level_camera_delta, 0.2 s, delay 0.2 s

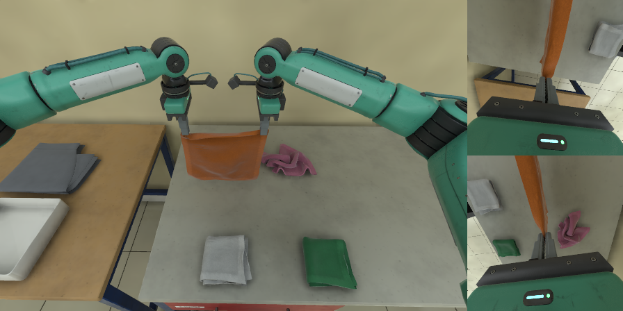R 90 395 489, 0 100 0, -1 0 100, 4. L -144 393 486, 0 100 -1, 0 -1 -100, 3. Base. Head 0 46. Camera 1483, 0 72 69, 100 0 0

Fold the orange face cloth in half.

R501539500501500499498 L500538500500500500498 B500500500
